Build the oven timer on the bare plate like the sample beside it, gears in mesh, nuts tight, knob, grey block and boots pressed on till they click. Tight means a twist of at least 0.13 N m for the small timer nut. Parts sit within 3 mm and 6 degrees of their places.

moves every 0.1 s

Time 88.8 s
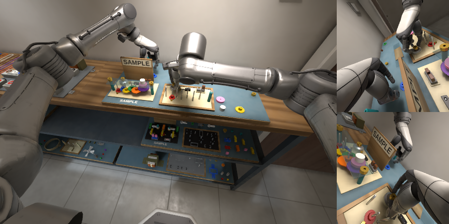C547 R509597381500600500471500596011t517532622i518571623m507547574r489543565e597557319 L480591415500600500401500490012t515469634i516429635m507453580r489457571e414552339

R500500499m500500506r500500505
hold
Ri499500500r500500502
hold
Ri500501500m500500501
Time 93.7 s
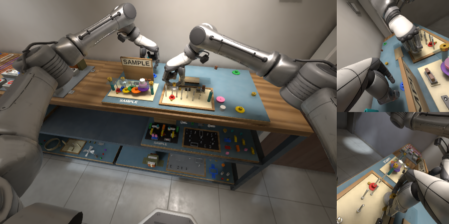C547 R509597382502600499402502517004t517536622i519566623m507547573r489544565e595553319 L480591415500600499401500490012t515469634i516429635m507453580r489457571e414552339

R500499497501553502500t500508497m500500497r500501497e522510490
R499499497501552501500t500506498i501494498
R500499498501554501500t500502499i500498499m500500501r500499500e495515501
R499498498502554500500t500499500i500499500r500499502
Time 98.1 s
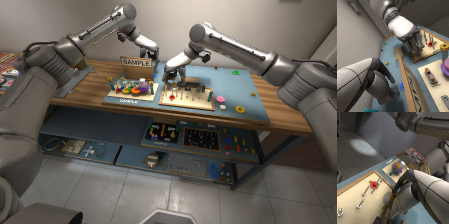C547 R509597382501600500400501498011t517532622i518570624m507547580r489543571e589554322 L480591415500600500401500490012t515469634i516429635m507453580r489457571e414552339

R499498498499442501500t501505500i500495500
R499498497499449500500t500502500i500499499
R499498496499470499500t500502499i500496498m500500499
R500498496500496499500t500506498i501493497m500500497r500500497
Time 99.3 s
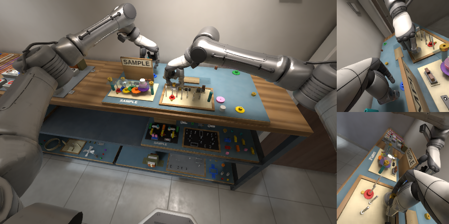C547 R509597382501600499415502553004t517536622i518566623m507547571r489544563e601554317 L480591415500600500401500490012t515469634i516429635m507453580r489457571e414552339

R500499498501554501500t500503499i500497499m500500501r500499501
R499499498501554500500t500499500i500499500r500499502
R499498498502537500500i500500499
R499498498502513500500t500499500i500500499
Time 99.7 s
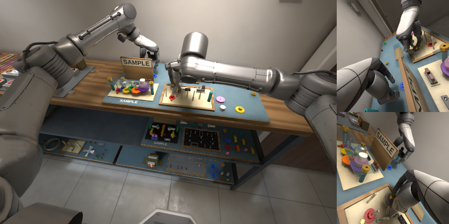C547 R509597381500600500469500595006t517535622i518567624m507547572r489544564e597558319 L480591415500600500401500490012t515469634i516429635m507453580r489457571e414552339

R501500499500482499500t500499500i500501499
R502500499499458499500t500497500i500502500
R502499499500447500500i500503500
R501497499500445501500i500503500
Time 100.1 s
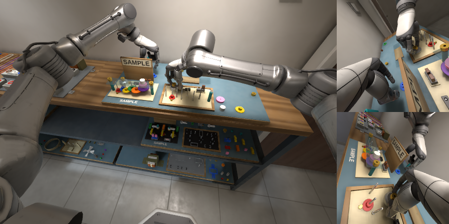C547 R509597381502600499429502570009t517533622i518570623m507547572r489544565e601556317 L480591415500600500401500490012t515469634i516429635m507453580r489457571e414552339

R500498500500445501500t500499500
R500498500500445502500t500501500m500500507r500500506
R499498499499444502500t501504500i500496501m500500508r500500507
R499497498499443501500t501505500
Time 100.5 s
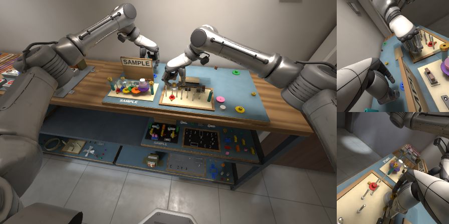C547 R509597382501600500400501498009t517533622i518571623m507547578r489543570e592555321 L480591415500600500401500490012t515469634i516429635m507453580r489457571e414552339

R499497498499442500500t501505500i500496500
R499498498500443500500t500501500i501494500
R499499497499459500500t500502500i500497499
R499499496t500505498i501494497m500500498r500500498
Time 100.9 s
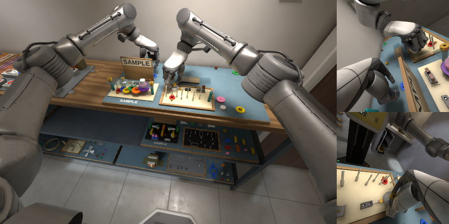C547 R509597382499600500428500431005t517535623i518567624m507547580r489544572e566551326 L480591415500600500401500490012t515469634i516429635m507453580r489457571e414552339

R501499497500512499500t501510497i501493496m500500496r500500497
R502499497501538499500t501511496i501493497r500500497e553510495
R502498497500552500500t501511496m500500497r500500497
R501498496500557501500t501510497i501493497m500500497r500500497
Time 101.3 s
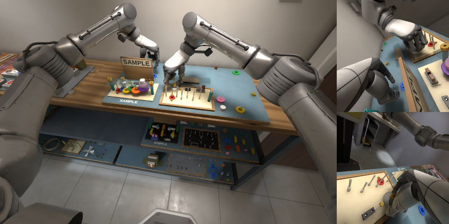C547 R509597382501600500406501466004t517537622i518566623m507547576r489544568e582553323 L480591415500600500401500490012t515469634i516429635m507453580r489457571e414552339

R500499497500557501500t501509497m500500497r500500497
R500499497501556501500t501509497m500500497r500500497
R500499497501554501500t501509497m500500497r500501497
R499499497501552502500e514513493
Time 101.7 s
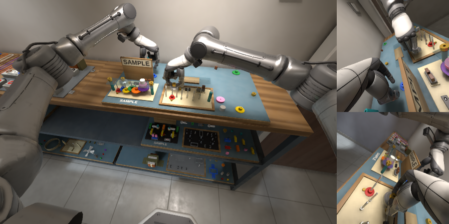C547 R509597382502600500407502537004t517537622i518566623m507547573r489544565e600553318 L480591415500600500401500490012t515469634i516429635m507453580r489457571e414552339

R499499497501553501500t501505498i501495498r500500499
R499499498501556501500t500501500i500499500m500500501r500499501
R499498498502547500500t500499500i500499500m500500502r500499502
R499498498502525500500t500499500i500500499
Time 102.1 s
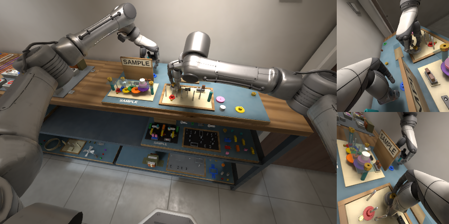C547 R509597381500600499459501591005t517536622i518567624m507547572r489544564e598558318 L480591415500600500401500490012t515469634i516429635m507453580r489457571e414552339

R500499499501497500500t500499500i500500499
R501500499500469500500t500499500i500501500
R502499499500451500500t499496500i499504500
R502498499500445500500
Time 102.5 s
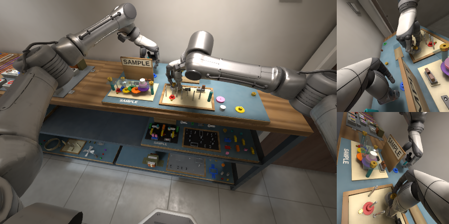C547 R509597381501600500436501577008t517534622i518569623m507547573r489543565e601557317 L480591415500600500401500490012t515469634i516429635m507453580r489457571e414552339

R501498500500445501500i500503500
R500498500500446501500i500501500
R499498499500445501500t500503500i500498501m500500507r500500506
R499497498499443501500t501505500i500496501
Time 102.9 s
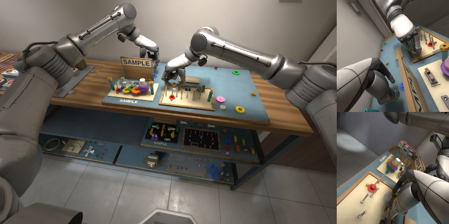C547 R509597382501600501400501509011t517532622i518571623m507547575r489543566e595555320 L480591415500600500401500490012t515469634i516429635m507453580r489457571e414552339

R499498498499442501500t501505500i501495500r500500505
R499498498499442500500t501505500i501494500
R499498498499449500500t500501500i501494500
R499498497499470500500t500502499i500498499
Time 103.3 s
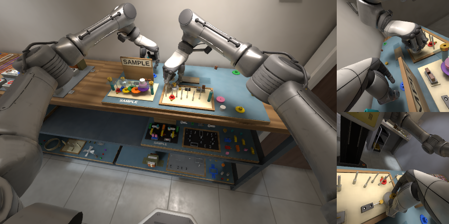C547 R509597382499600500424500435005t517536623i518567625m507547580r489543571e568551326 L480591415500600500401500490012t515469634i516429635m507453580r489457571e414552339

R500499496500496499500t501506498i501495497m500500498r500500498
R502499497501526499500t501511497i501493496m500500496r500500497e535508498
R502499498500547499500t501511496r500500497
R502499497500556500500t501511497i501492497m500500497r500500497e566510487
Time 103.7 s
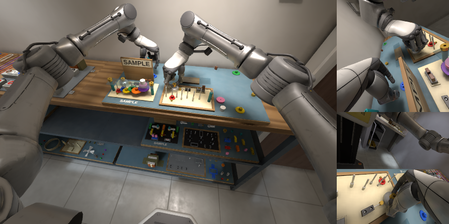C547 R509598382501600500410501457004t517536622i518566623m507547576r489543569e578554324 L480592415500600500401500490012t515469634i516429635m507453580r489457571e414552339

R501498497500557501500t501510497m500500497r500500497
R501498497501556501500t501510497m500500497r500500497
R500499497501555502500t501509497m500500497r500500497
R499499497501553502500t501509496m500500497r500501497e522509490
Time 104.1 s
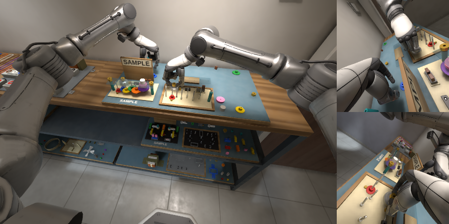C547 R509597382502600500404502527004t517537623i518566624m507547573r489543565e599553318 L480591415500600500401500490012t515469634i516429635m507453580r489457571e414552339

R499499497501553501500t500508497i501493497e506518496
R499499498501554500500t500503499i500497499m500500501r500500501
R499499498501554500500t500499500i500499500r500499502
R499498498502537501500t500499500i500501500
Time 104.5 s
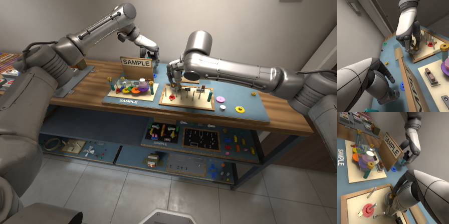C547 R509597381500600499459501591005t517536622i518567624m507547572r489544564e598558318 L480591415500600500401500490012t515469634i516429635m507453580r489457571e414552339

R500498499502515500500t500499500
Rt500499500i500501499
Rt500497500i500502499
Rt499495500i499505500
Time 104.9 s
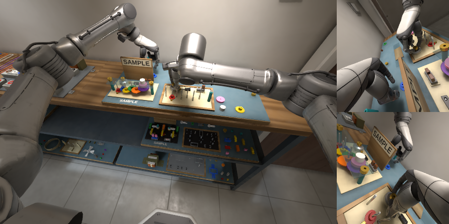C547 R508597381500600500471500596007t517534623i518569624m507547573r489543565e597559319 L480591415500600500401500490012t515469634i516429635m507453580r489457571e414552339

Rt499496500i499504500
R500499499500498500500i500501500m500500504r500500503
R501500499500479500500m500500505r500500505
R501500499499457500500i500498500m499500506r500500505
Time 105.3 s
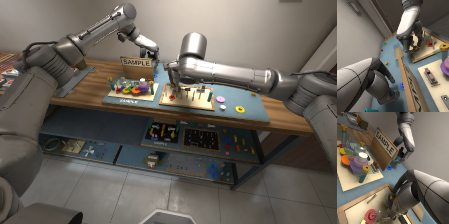C547 R508597381501600500460500592013t516531623i518572624m507547576r489543568e598558318 L480591415500600500401500490012t515469634i516429635m507453580r489457571e414552339

R502499499499447501500
R501498499500445501500
R501498499500446501500m500500501
R500498499500446501500t500501500r500500501
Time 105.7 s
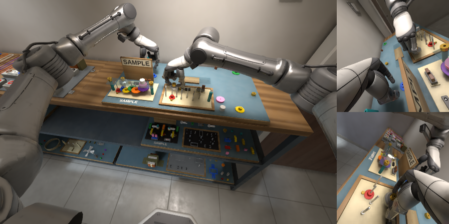C547 R509597382502600500407502537013t516530622i518572624m506547579r489543571e599555318 L480591415500600500401500490012t515469634i516429635m507453580r489457571e414552339

R499498499500444501500t501505500
R499498498499443501500
R499498498499442501500t501506500
R499498498499443500500t501505500
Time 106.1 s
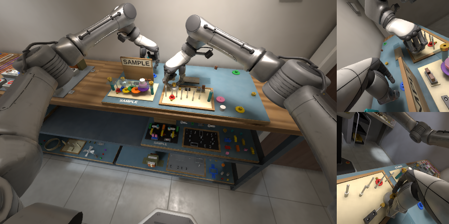C547 R509597382500600501409500458008t517535623i518571624m507547580r489543571e579554324 L480591415500600500401500490012t515469634i516429635m507453580r489457571e414552339

R499499497499459500500t500501499
Rt500503498i501495498m500500499r500500499
R501499496500512499500t500507497i501492497m500500497r500500497
R502499497500538499500t501510497i502491497m500500496e551511495
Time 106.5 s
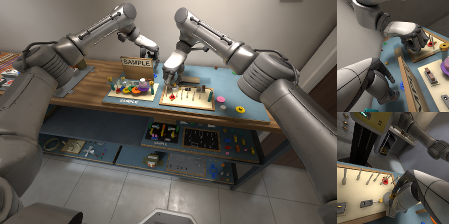C547 R509597382500600500424500434005t517535622i518567622m507547578r489543570e568552326 L480591415500600500401500490012t515469634i516429635m507453580r489457571e415552339

R502499497500553500500t501509497m500500497r500500497
R501498497500557500500t501509497i501494498m500500497r500500497
R500499497500557501500t501509498m500500497r500500497e555501483
R499499497501556501500t501508498m500500497r500500497
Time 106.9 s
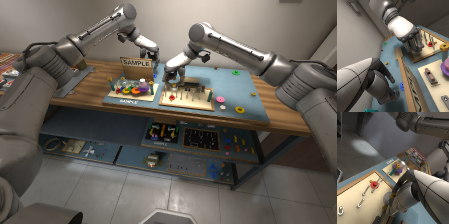C547 R509597382502600499400502507003t517537622i519567622m507547574r489543566e593554320 L480592415500600500401500490012t515469634i516429635m507453580r489457571e414552339

R499499497501554501500t501509498m500500497r500501497e527503489
R499499497501553501500e513516493
R499500498501553501500t500505499i500496499r500500499
R499499498501555501500t500500499i500499500m500500501r500499501
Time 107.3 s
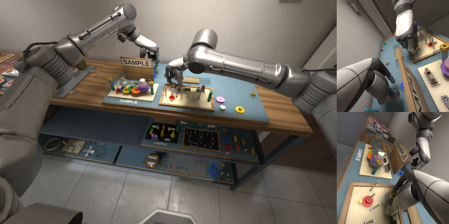C547 R509597381501600499434502575003t517538623i518567623m507547571r489544563e601557317 L480592415500600499401500490012t515469634i516429635m507453580r489457571e414552339

R499499498502546501500t500499500i500500499m500500502r500499502
R499499499502526500500t500499500
R500499499501498500500t500499500i500501500
R501499499500469500500i500501500
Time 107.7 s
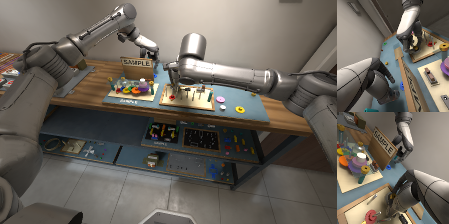C547 R508597381500600500466500594006t517535623i518568622m507547573r489543565e598559318 L480592415500600500401500490012t515469634i516429635m507453580r489457571e415552339

R502499499500451500500t500497499i500503500
R502498499500445500500
R501498499500445501500t500498500
R500498500500445501500t500497500i500501501m500500503r500500503
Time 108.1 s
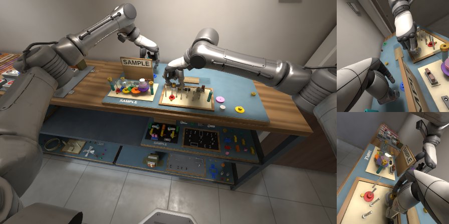C547 R509597381501600500411501546010t517533622i518571622m507547573r489543565e600555318 L480591415500600500401500490012t515469634i516429635m507453580r489457571e414552339

R499498499500445501500t500502500i499500501m500500507r500500506
R499498499499444501500t501505500i500497501
R499498498499442501500t501504500
R499498498499442500500t501504500i501496500
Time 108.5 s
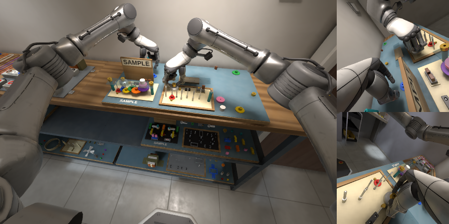C547 R509597382501600501403501478007t517535622i518570623m507546579r489543571e583554323 L480592415500600500401500490012t515469634i516429635m507453580r489457571e414552339

R499498497499449500500t500499500i500495500
R499498496499470500500t500501500i500499500
R500499497500496499500t500504498i500497498m500500499r500500499
R501499498500526499500t501509497i501494497m500500497r500500497e532508497
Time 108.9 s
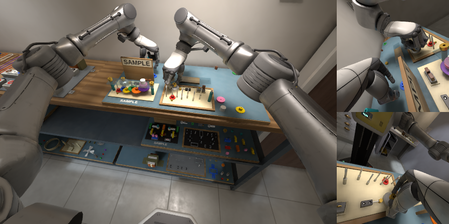C547 R509597382500600500428500430006t517535622i518567623m507547579r489543571e566551326 L480592415500600500401500490012t515469634i516429635m507453580r489457571e415552339

R502499497500547499500t501510497m500500496
R502499497500556500500t501509498r500500497e568510486
R501499497501557501500t500508498i501493498m500500497r500500497
R500499497501556501500t500507498i501493497m500500497r500500497
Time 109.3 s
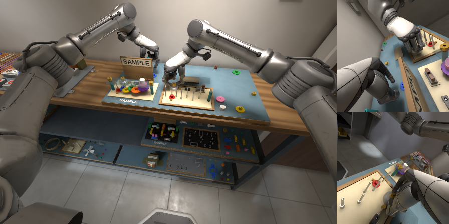C547 R509597382502600500400502497003t517537622i518567623m507547575r489543567e591554321 L480591415500600500401500490012t515469634i516429635m507453580r489457571e414552339

R500499498501555502500t500507498m500500497r500500497
R499500498501553502500t500507497m500500497r500501497e520510491
R499499497501552501500t500506498i501495498e506518496
R500499498501554501500t500502499i500498499m500500501r500500501
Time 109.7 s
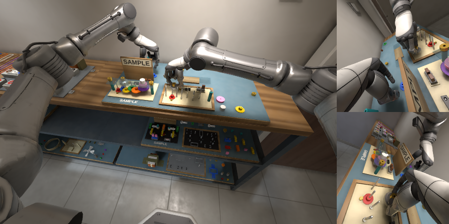C547 R509597381501600499427501568004t517537622i518567623m507547571r489544563e601556317 L480591415500600499401500490012t515469634i516429635m507453580r489457571e414552339

R500499498501554501500t500499500i500500501
R499499499502537500500i500501500
R500499499501513500500t500499500
R501499499500482499500t500499500i500501499
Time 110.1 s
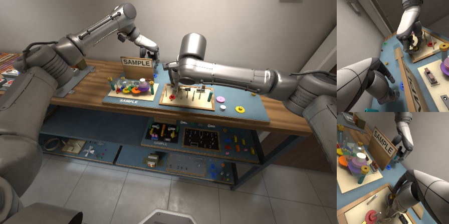C547 R508597381500600500470500595006t517535622i518568623m507547573r489543565e597559319 L480591415500600500401500490012t515469634i516429635m507453580r489457571e415552339

R502499499500458499500t500497500i500502500
R502499499500447500500i500503500
R501498499500445501500
R500498500500445501500
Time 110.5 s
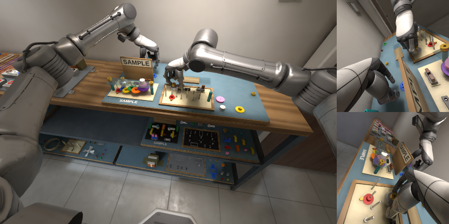C547 R509597381502600500417502555010t517533622i518571623m507547573r489543565e601555317 L480591415500600500401500490012t515469634i516429635m507453580r489457571e414552339

R500498500500445501500m500500506r500500505
R499498499499444501500t501504501i500497501m500500507r500500506
R499498498499442501500i500496501r500500505
R499498498499442501500t501505500i500496500
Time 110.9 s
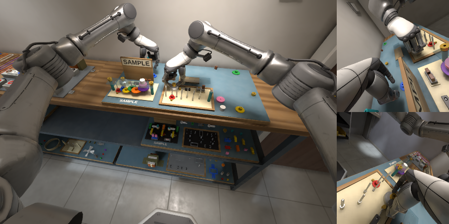C547 R509597382501600501402501478006t517535623i518569624m507547579r489543570e586555322 L480591415500600500401500490012t515469634i516429635m507453580r489457571e414552339

R499498498499443500500t500501500i500495500
R499499497499458500500t500502499i500498499
Rt501505498i501495498m500500499r500500499
R501499496500512499500t501510497i501493497m500500497r500500497
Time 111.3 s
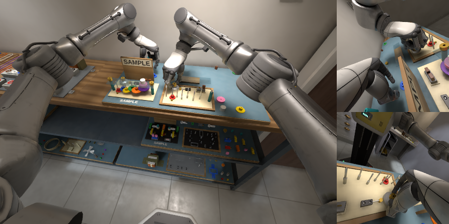C547 R509597382500600500430500428005t517535623i518567624m507547580r489543571e564551326 L480591415500600500401500490012t515469634i516429635m507453580r489457571e415552339

R502499497500538499500t501512496i501493497m500500496e552512494
R502499497500553500500t501512496i501493497r500500497
R501499497501557501500t501510497m500500497r500500497e564507486
R500499497501557501500t501509497m500500497r500500497
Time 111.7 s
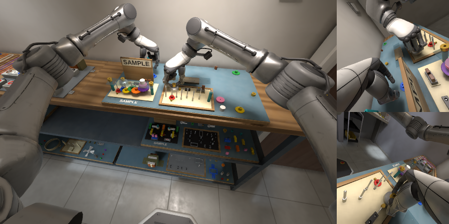C547 R509598382502600500401502487003t518537622i518567623m507547575r489543567e588554322 L480592415500600500401500490012t515469634i516429635m507453580r489457571e414552339

R500499497501556501500t501509497m500500497r500500497
R499499497501554502500t501509497m500500497r500501497e529503488
R499499497501552502500e512516494
R499499498501553501500t501505498i501496498r500500499
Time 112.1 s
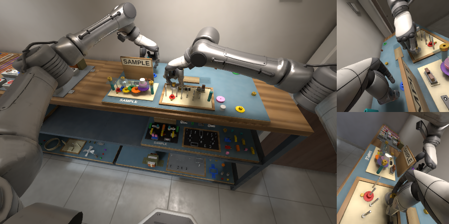C547 R509597381501600499421501561003t518538622i518567623m507547571r489544563e601555317 L480591415500600500401500490012t515469634i516429635m507453580r489457571e414552339

R499499499501556500500t500501500i500499500m500500501r500499501
R499499499501547500500t500499500i500501500m500500502r500499502
R499498499502525500500t500499500
R500499499501508500500t500499500i500501500
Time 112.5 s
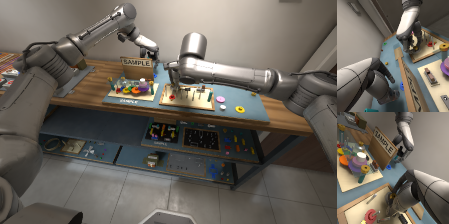C547 R509597381500600500470500595006t517536623i518568624m507547573r490543565e597559319 L480591415500600500401500490012t515469634i516429635m507453580r489457571e414552339

Ri500501500
Rt500497500i500503500
Rt499496500
Ri500501500
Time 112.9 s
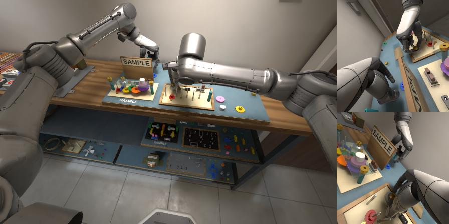C547 R508597381500600500471500596010t517533623i518571623m507547573r490543565e596559319 L480591415500600500401500490012t515469634i516429635m507453580r489457571e414552339

R501499499500489500500m500500503r500500503
R501499498500468500500m500500505r500500505
R502499498500451500500m500500505r500500505
R502499499500445501500
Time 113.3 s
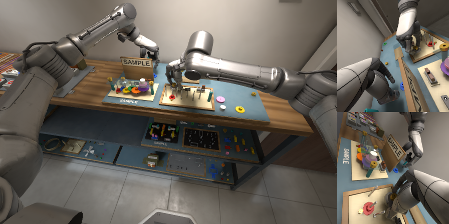C547 R509597381501600500444501583011t516531623i518571623m507547577r490543569e601557317 L480591415500600500401500490012t515469634i516429635m507453580r489457571e414552339

R501499500500445501500
R500499500500446501500t500499499
R499499499499445501500t501503499m500500502r500500501
R499498498499444501500t501505500
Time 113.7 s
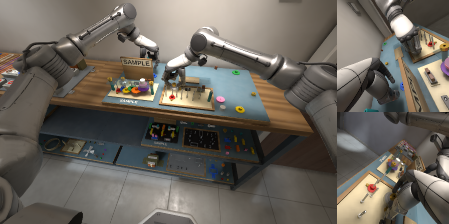C547 R509597382501600500400501508011t517531622i518571624m507546579r489543571e594555320 L480591415500600500401500490012t515469634i516429635m507453580r489457571e414552339

R499498498499443501500
R500498498499442500500t501504500
R499498497499449500500t500501499i500497499m500501499
R499498496499469500500t500504498i500493498m500500497r500501498
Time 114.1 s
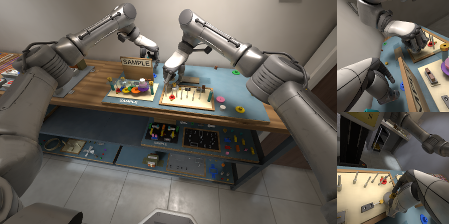C547 R509597382499600500424500435007t517536622i518570623m507547580r489543571e568551326 L480591415500600500401500490012t515469634i516429635m507453580r489457571e414552339

R500499496500496499500t501505498i501493498m500500496r500500497
R501499497500526499500t501507498m500500496r500500497e534507497
R502499497500547499500t501508498i501496499m500500497r500500497
R502499497500556500500t501509497i501495498m500500497r500500497
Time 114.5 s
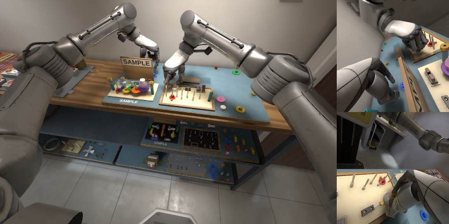C547 R509597382501600500410501457004t517536622i519566623m507547575r489544568e578553324 L480591415500600500401500490012t515469634i516429635m507453580r489457571e414552339

R500499497501558501500t501509498i501494498m500500497r500500497
R500499498501557501500t501508498i501493498m500500497r500500497e550498483
R500499498501555502500t501508498m500500497r500501497
R499500498501553502500e520509491
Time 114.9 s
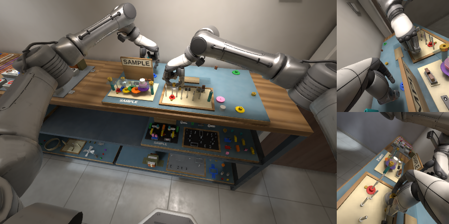C547 R509597382502600500407502537003t517537622i519566623m507547572r489544564e599552318 L480591415500600500401500490012t515469634i516429635m507453580r489457571e414552339

R499500498501552501500t500506498i500494498m500500498r500500498e507520495
R499499499501554501500t500502499i500498499m500500501r500499500
R500499499501554501500t500499500i500501500r500499501
R500499499501537500500r500500502
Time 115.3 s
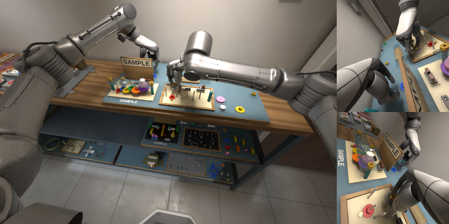C547 R509597381500600499459501591005t517536622i519567623m507547571r489544563e599558318 L480591415500600499401500490012t515469634i516429635m507453580r489457571e414552339

R500499499501513500500t500499500i500501500
R501500499500482499500i500501500
R502500499500458499500t500498500i500503500
R502499499500447500500t500497500
